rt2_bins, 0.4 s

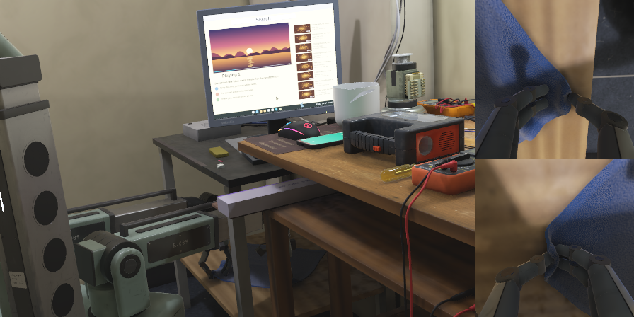R 564 -419 233, 1 1 -100, 77 64 1, 1, tips 0 -9 142, 12 9 143, -12 9 143. L 586 -186 236, 1 -1 -100, -63 77 -2, 31, tips 0 30 145, 12 -18 147, -12 -17 146. Camera -969 -948 1033, 90 38 -23, 36 -93 -10

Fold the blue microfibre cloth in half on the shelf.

0 131 131 127 128 128 128 255 128 129 128 128 128 128 128 128 128 131 125 128 128 128 128 201 128 128 128 128 126 128 128 132 128
